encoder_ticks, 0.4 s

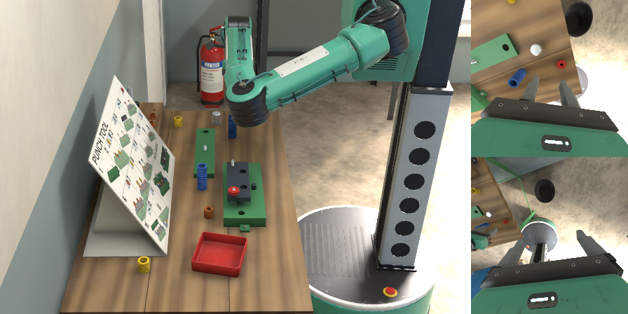R joints 113 54 -92 118 -71 98 -115, 478 -243 335, 0 0 -100, 0 -100 0, 110. L joints 68 29 -78 117 73 -100 59, 462 63 107, 0 1 -100, -43 -90 0, 43. Torso joints 651. Base. Camera 346 1792 962, 6 -84 -53, -100 -8 2
3330,2668,1002,3390,1245,3166,736,110,2821,2375,1166,3378,2882,908,2724,43,651,0,0,2048

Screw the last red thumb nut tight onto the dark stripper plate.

3329,2668,1001,3391,1244,3165,736,110,2751,2314,1144,3311,2792,936,2959,43,652,0,0,2048
